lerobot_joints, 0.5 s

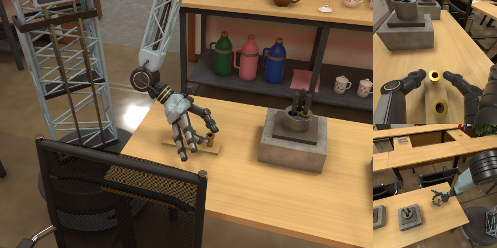R joints -35 77 -23 113 -13 -69 114, 735 216 63, 72 42 -55, 50 -86 0, 40, tips 0 -33 176, 30 124 157, 0 30 178, -30 124 157. Torso joints 729. Camera 1477 -339 822, -67 42 -61, 54 84 -1
{"j1.pos": -35.1, "j2.pos": 77.1, "j3.pos": -23.3, "j4.pos": 113.4, "j5.pos": -13.5, "j6.pos": -68.8, "j7.pos": 113.8, "grip.pos": 26, "thumb_x.pos": 0.0, "thumb_y.pos": -33.3, "thumb_z.pos": 176.3, "index_x.pos": 30.3, "index_y.pos": 124.3, "index_z.pos": 157.3, "middle_x.pos": 0.0, "middle_y.pos": 30.2, "middle_z.pos": 177.6, "ring_x.pos": -30.3, "ring_y.pos": 124.5, "ring_z.pos": 156.9, "t1.pos": 729.1}

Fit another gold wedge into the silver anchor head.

{"j1.pos": -35.0, "j2.pos": 77.4, "j3.pos": -23.2, "j4.pos": 113.1, "j5.pos": -13.5, "j6.pos": -68.8, "j7.pos": 113.8, "grip.pos": 16, "thumb_x.pos": 0.0, "thumb_y.pos": -24.0, "thumb_z.pos": 176.3, "index_x.pos": 30.3, "index_y.pos": 125.2, "index_z.pos": 156.6, "middle_x.pos": 0.0, "middle_y.pos": 22.4, "middle_z.pos": 178.5, "ring_x.pos": -30.3, "ring_y.pos": 125.3, "ring_z.pos": 157.1, "t1.pos": 729.1}
